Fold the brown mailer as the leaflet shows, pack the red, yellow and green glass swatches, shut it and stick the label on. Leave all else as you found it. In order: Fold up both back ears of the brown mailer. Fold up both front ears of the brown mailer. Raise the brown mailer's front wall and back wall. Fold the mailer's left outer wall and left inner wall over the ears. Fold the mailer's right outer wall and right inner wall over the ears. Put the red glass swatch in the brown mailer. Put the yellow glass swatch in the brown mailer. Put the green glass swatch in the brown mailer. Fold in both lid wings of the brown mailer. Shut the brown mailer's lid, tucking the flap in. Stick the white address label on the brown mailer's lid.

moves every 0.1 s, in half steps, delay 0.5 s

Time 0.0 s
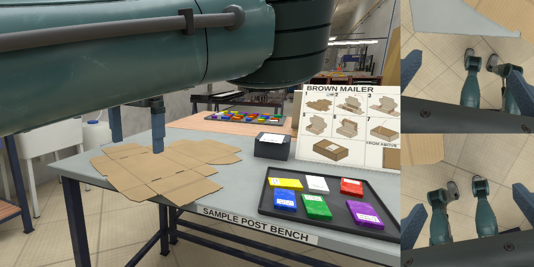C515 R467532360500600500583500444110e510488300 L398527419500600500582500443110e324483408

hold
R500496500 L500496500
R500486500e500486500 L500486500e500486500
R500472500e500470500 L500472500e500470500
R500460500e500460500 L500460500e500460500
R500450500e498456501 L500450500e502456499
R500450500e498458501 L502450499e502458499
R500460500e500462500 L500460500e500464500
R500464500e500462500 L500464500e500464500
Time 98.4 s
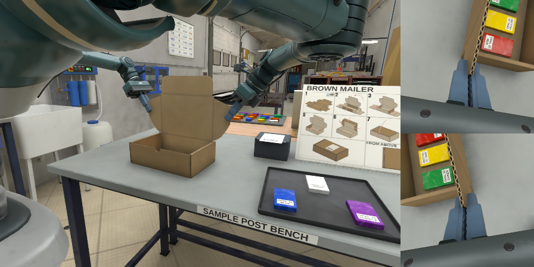C515 R521532435449580531554502584002e547479343 L449531476553580471455498411002e372475435

R485498490500538500500 L499500482500462500500
R483500491500536500500 L501500481502464499500
R483500491500536500500 L501500481502464499500
R482500492500538500500 L503500480502462499500
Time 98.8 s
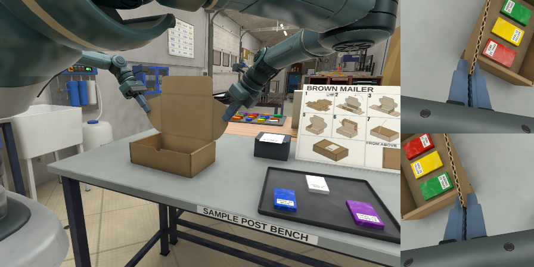C515 R518532432459580544575501567002e551476335 L448531472558580486480498402002e359471433

R482500492500538500500 L504500482502462499500e494456494
R481502495500536500500 L504500482502464499500e503464498
R481502495500536500500 L505500481502464499500e502484499
R481504495502536499500 L505502481503464498500e503498501
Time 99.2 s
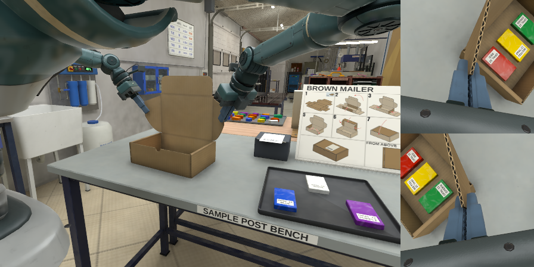C515 R515532430474580554590500543002e553471331 L447531468560580504508499400002e352466431

R481504495504538500500 L507504480505464497500
R480506497506536499500 L508504482504464495500
R480508497509536500500 L509506483506466494500
R480508497509536500500 L509506483508466493500
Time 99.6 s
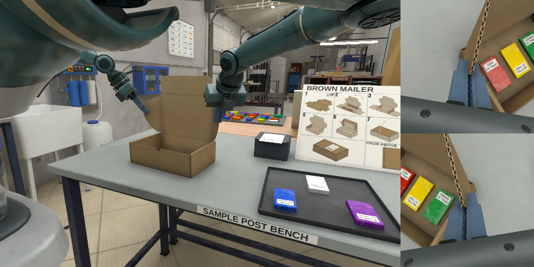C515 R511532428491579561599499516002e552470332 L448532464556579522536500407002e351460430

R478508498512536500500e477524541 L508508482507464492500
R481510499512534500500 L509508483508466491500
R481510499513534499500 L509508483510466490500
R481512499514534501500 L512508484509466488500e538528511
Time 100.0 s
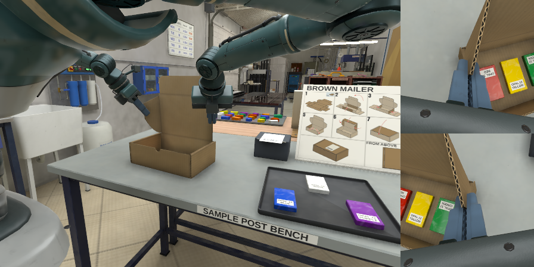C515 R507533427511575565599497488002e550475337 L449532460551576541560502420002e352463431

R482512501515534503500 L512510484508468486500
R482514501516530500500 L510512485511470487500
R483518498520526498500 L505514485514474485500
R486522492524518493500 L501520486521482484500
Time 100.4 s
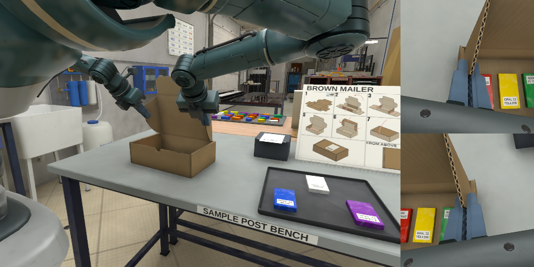C515 R503534426530568567592497461002e545480346 L451534456543569558580502440002e357471433

R489528488528508489500 L497524486525492483500
R491530484529502486500e481534504 L494528485530500483500e510546494
R494532485528496484500e483530503 L492528486531504485500e509540492
R499528487521490481500e492522498 L491526492528510493500
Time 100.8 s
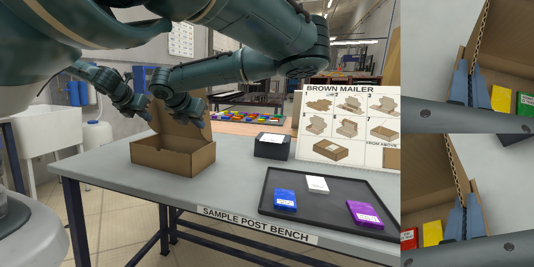C515 R499536426547558567581503441002e537489354 L452536452535558573591496460002e366479434

R502526487516484479500 L488522495527516499500
R503520489509484483500 L490516499520516503500
R502514492503488489500 L493510499513510502500
R502508495499494494500 L497506499505506502500
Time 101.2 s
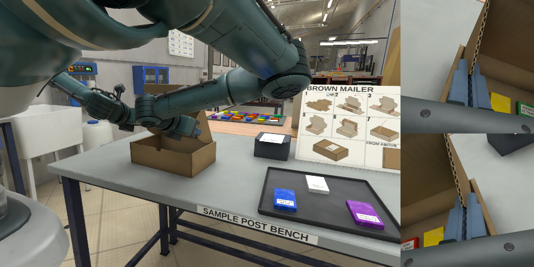C515 R497542423554535577580507440002e532496356 L451541449540535585592492460002e368489432

hold
hold
hold
L501502502498500501510
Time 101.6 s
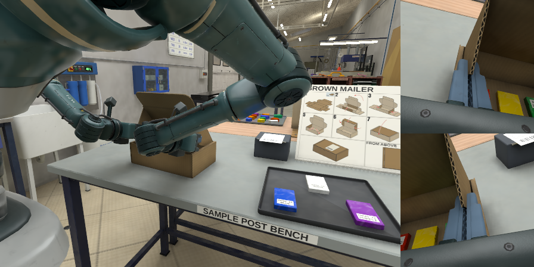C515 R498545421550520584586501449002e533498354 L449545449548521585587499451002e366493431

L501502502498500501506
L499500498498500501516
L496498493
L484492472500500500518
R500504500498500501500 L465486442500502500500e465516488
